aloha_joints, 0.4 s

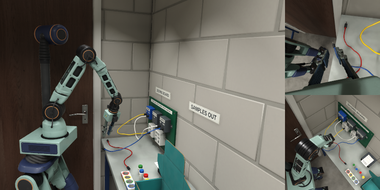R joints -12 24 25 126 18 38 -116, 269 277 142, -28 24 -93, 69 73 -1, 29. Torso joints 388. Base. Camera 588 -1190 700, -5 98 -19, 100 6 4
[-0.201, 0.421, 0.438, 2.206, 0.312, 0.665, -2.027, 0.21, 0.388, 0.000, 0.000, 0.000]

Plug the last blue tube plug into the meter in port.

[-0.243, 0.611, 0.423, 2.221, 0.285, 0.460, -2.060, 0.21, 0.389, 0.000, 0.000, 0.000]
